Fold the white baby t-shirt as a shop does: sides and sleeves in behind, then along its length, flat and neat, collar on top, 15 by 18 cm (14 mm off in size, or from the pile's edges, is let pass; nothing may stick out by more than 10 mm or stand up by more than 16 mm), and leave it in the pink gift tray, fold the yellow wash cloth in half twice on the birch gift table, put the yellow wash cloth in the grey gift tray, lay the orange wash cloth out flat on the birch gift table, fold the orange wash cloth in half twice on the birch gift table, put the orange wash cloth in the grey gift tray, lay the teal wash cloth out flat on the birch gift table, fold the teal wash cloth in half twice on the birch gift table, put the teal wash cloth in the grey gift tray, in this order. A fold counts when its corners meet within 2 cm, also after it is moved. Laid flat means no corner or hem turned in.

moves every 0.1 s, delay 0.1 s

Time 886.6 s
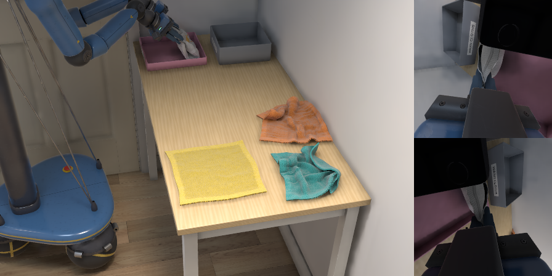C537 R476750751571567523566426513008e389721673 L471749777574567506434574487009e352725752

R492510498 L491510498
R492510498 L491510499
R492510498500500501500 L492510499500500501500
R492510498 L492510498
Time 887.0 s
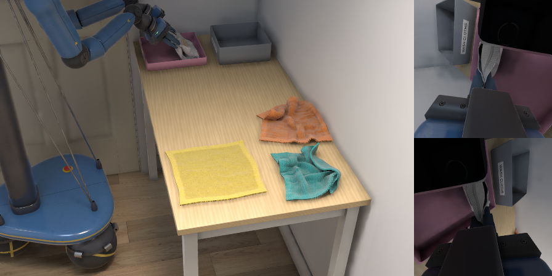C537 R472755750570568523567427513008e386722670 L466755777573568505433573486009e347726751

R492511499499500501500 L492510498500500501500
R492511499 L492511498
R492510498500500501500 L493511499500500501500
R492511498 L493511499
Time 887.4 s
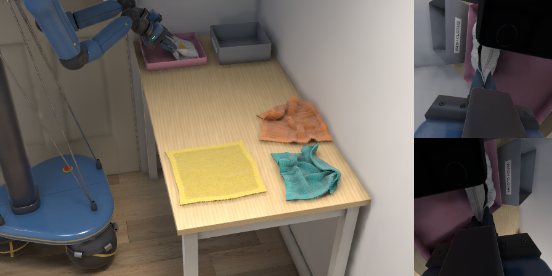C537 R468759750569569522568428513008e385723669 L463759776572569505432572486009e344727750

R493510498 L493510498
R494510498 L493510498
R494509499 L494509499
R495507500 L496507499
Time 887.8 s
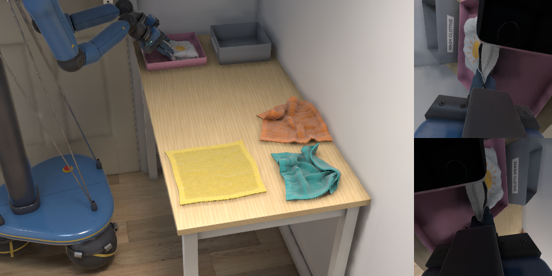C537 R466763749569569522568428513008e384723667 L461764775572569505432572486009e342727749

R497505500 L497505499
hold
L499500500
hold
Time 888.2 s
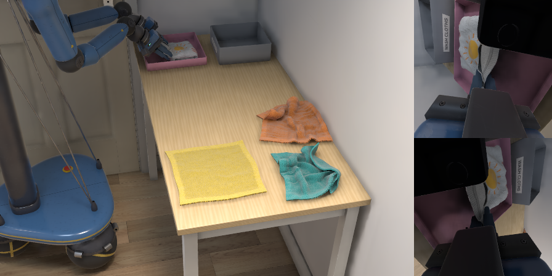C537 R464766749569569522568428513008e383724667 L459766775572569505432572486009e340727749

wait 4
L501500500
hold
hold
hold
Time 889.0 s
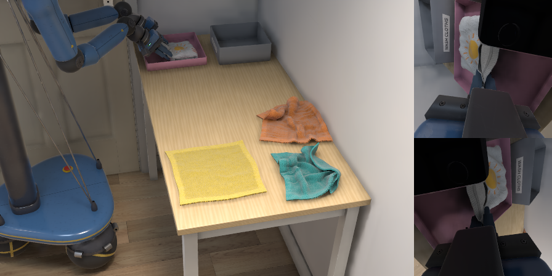C537 R464766749569569522568428513008e383724667 L459766775572569505432572486009e340727749

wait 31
R499497500 L499497500
R499495500500500499500 L499495500500500499500
R499493500500500498500 L499493500501500498500
R498491500501500497500 L498491500501500497500
R498491499501500496500 L498490499501500496500
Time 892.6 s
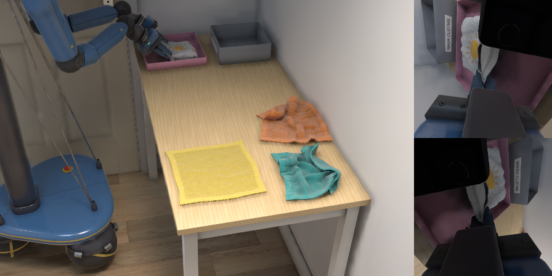C537 R464763749570567523566426513008e382724666 L459764775573568506433573487009e339727749

R497492499501500496500 L497492499501500496500
R497494499501500496500 L497495499501500496500
R497497500501500496500 L497497500501500496500
R497500500501500496500 L497499500501500495500
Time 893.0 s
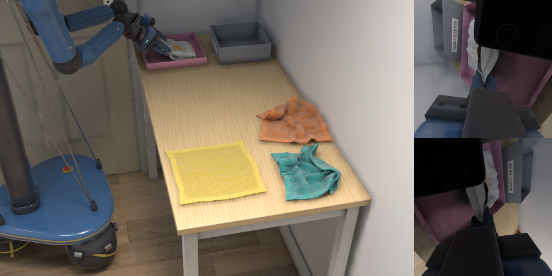C537 R463761748574563524563423512008e381724665 L458761775577564507437577488009e336727748

R497501499501500496500 L497500500501500495500
R497501499501500496500 L497501499500500496500
R496501499500499495500 L496501499500500496500
R496502499500500496500 L496502499501500496500
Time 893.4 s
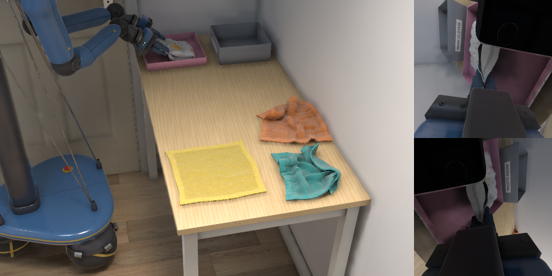C537 R462761748577558524558419511008e379725663 L457761775581558507443581488009e333727747

R496502500501500496500 L496503499501500496500
R497504500501500496500 L497504500501500496500
R497507499501500497500 L497506500501500497500
R498507499501500498500 L498507499501500498500
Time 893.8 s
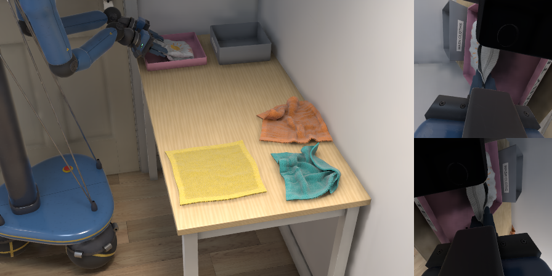C537 R460763748581553525552415510008e378725661 L455762775585553508448585490009e329727746

R498505499 L499506499
R499503499500500499500 L499503500500500499500
R500501500
L500499500
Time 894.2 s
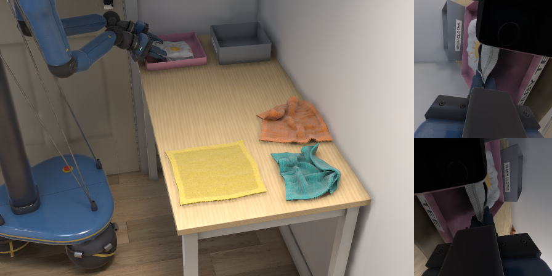C537 R459765748582551525551414510008e377725661 L454765774585552508449586490009e328727745

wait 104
R500500500500500500518 L500500500500500500517
hold
hold
hold
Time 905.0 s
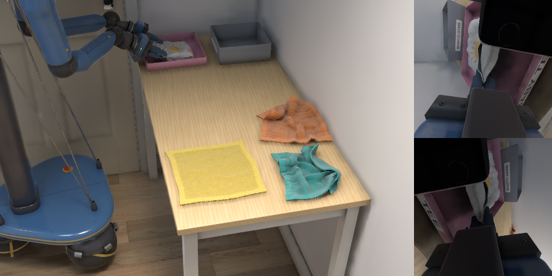C537 R460765748582551525551414510008e377725661 L454765774585552508449586490009e328727745

hold
hold
hold
hold
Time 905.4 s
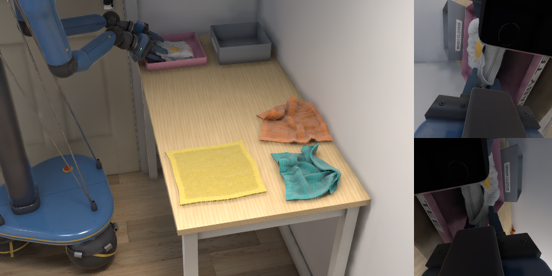C537 R460765748582551525550414510026e377725661 L454765774585551508449586490026e328727745

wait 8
R498498499 L498498499
R496497499 L496497499
R494497499500500501500 L494497498
R492496498 L492496498500500501500
R491495498499500501500 L490495498499500502500
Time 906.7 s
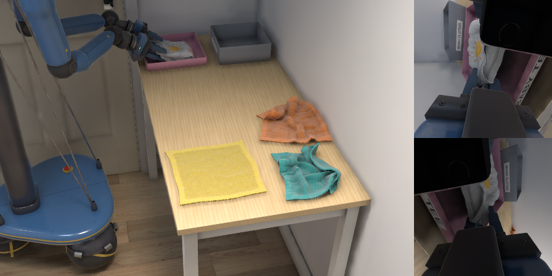C537 R458764747582552525551415510026e377726660 L452763774585552508449586490026e326727745

R490494498499500501500 L490494498
R490494498500500502500 L490494498500500501500
R490494498500500502500 L490495498500500502500
R490494498500500502500 L490494498500500502500
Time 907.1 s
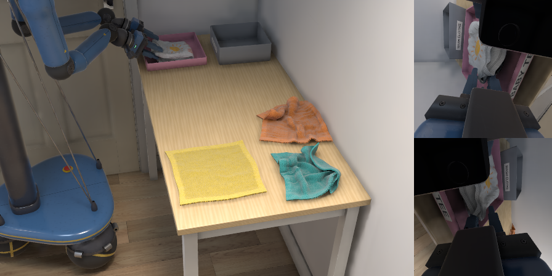C537 R454761747581554525553416510026e375726658 L449761773584553508447584489026e323726744

R490494498499500502500 L490493498500500502500
R490493498499500502500 L490493498499500502500
R490493498500500503500 L491493498499500503500
R490493498499500503500 L491493498499500503500
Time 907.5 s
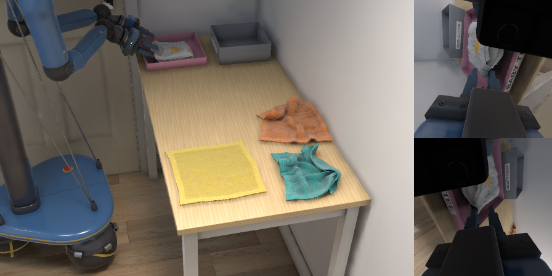C537 R449758746579557525556418511026e374726656 L444758772582557507444582489026e319726742

R491493498499500503500 L491493498499500503500
R492492498500500503500 L491493498500500503500
R494492498499500503500 L493491498500500503500
R494491499499500503500 L495490498499500503500
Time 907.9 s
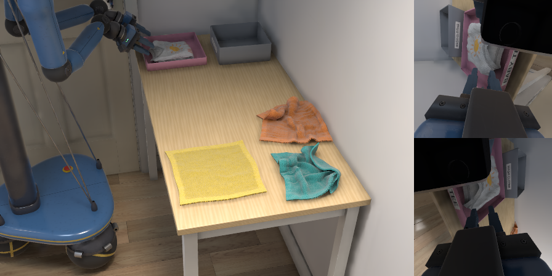C537 R445755745576560524559420512026e374726656 L440755771580560507441580488026e318725742

R495489499499500503500 L495490498499500504500
R496489498499500504500 L496490498499500504500
R497489497500500504500 L497489498499500503500
R497489497500500503500 L498489498499500503500
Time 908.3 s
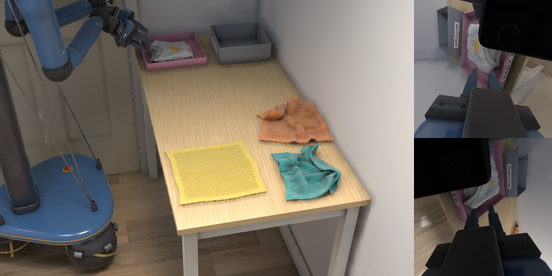C537 R443751744573564523563424513026e374726656 L438751771576564506437576487026e318725742

R498490497499500503500 L498490497500500503500
R499492499 L499492498500500502500
R500494499500501501500 L499494499
L500497500500500501500
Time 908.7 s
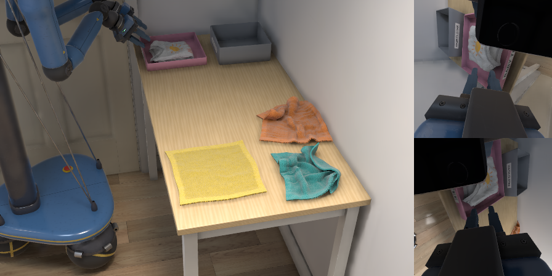C537 R442747743570567523566426513026e374726657 L437747770574567506434574487026e320726743

R500499500
hold
hold
R500499499 L501499500498499501497
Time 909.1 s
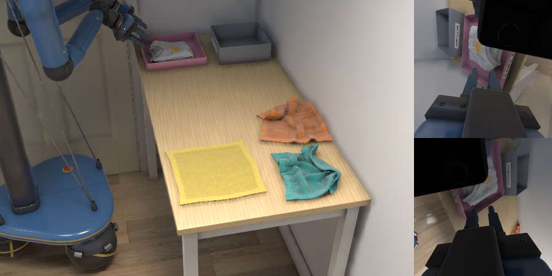C537 R442746743570568523567427513026e374726657 L437746770573568506433573487026e320726743

R501499497500500501500 L502499500497496502500
R502498495 L503500501496494503500
R503497494499500501500 L504501501495492503500
R503497493499500502500 L505501502493490504497
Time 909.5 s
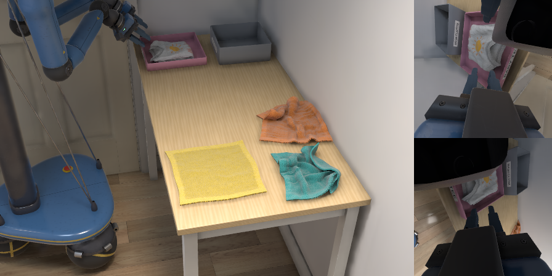C537 R442746742569568523567427513026e374726657 L438746770571570507432571480024e322726744

R503497492 L505500502493490505500
R503498492500500501500 L505500502493490505497
R503498493500500501500 L505500501493489505500
R503498493500500502500 L505501501492489505497
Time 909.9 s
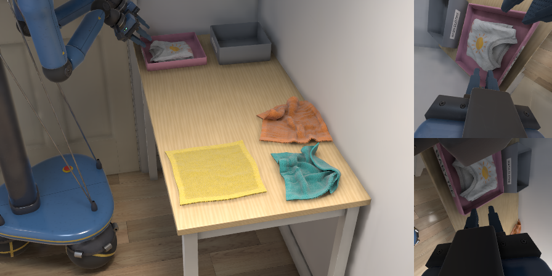C537 R444745739568570522569429513026e374727655 L440746771565576510432563463018e328727746

R502498493499500502500 L505501502492489505500
R502498493499500502500 L505501502493489505497
R502499493 L504501501493489505500
R502499493500500501500 L504502502493490505497
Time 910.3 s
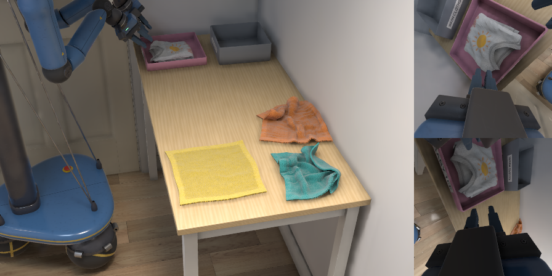C537 R445744736566572522571431514026e374727654 L442747771557581511435553445012e336727748

R502499494500500502500 L504501502493490505500
R502499494 L504501501492489505500
R501499494500499501500 L504502501492489505500
R501500494500498500500 L504502502493489505500
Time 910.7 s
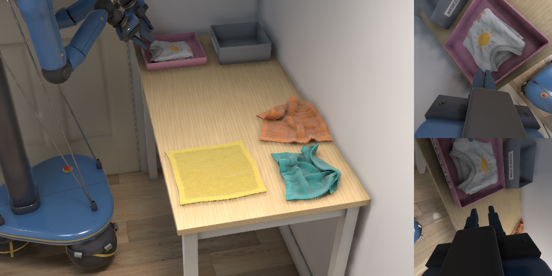C537 R446744733564574522573433514026e374727653 L444748772549587510442541429007e343727749

R501500495500497500500 L504502501493489505500
R501500495500497500500 L504501501494489504503
R501501494500498500500 L503502501495489505503
R501501494500497500500 L503503501496488505503
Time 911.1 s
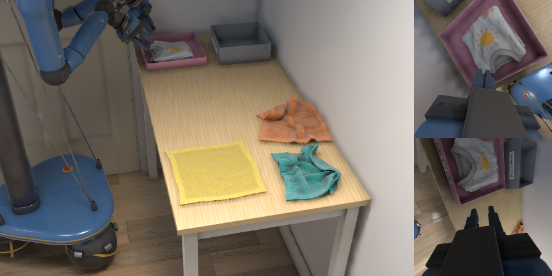C537 R446744730563574525572433517026e372727650 L446749773540591509454528416007e352725751

R501501495500497500500 L504503501496488505503
R501501495500497500500 L503504501496488505497
R501502495500497500500 L503504502496487505497
R501502495500497500500 L503504501496487505500
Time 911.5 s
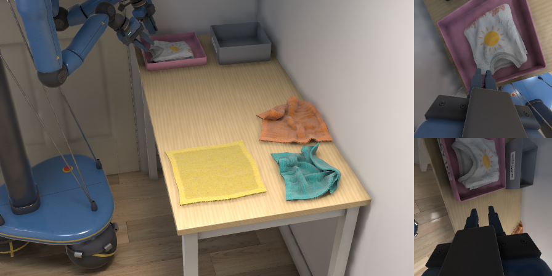C537 R447744728561574527571433521026e371727647 L447751773530595510469519407010e358724752

R501502495500498500500 L503505501495488505500
R501502495500498500500 L503505501495488505500
R501503495500497500500 L502506502496488505500
R501503496500497500500 L503506501496488505500
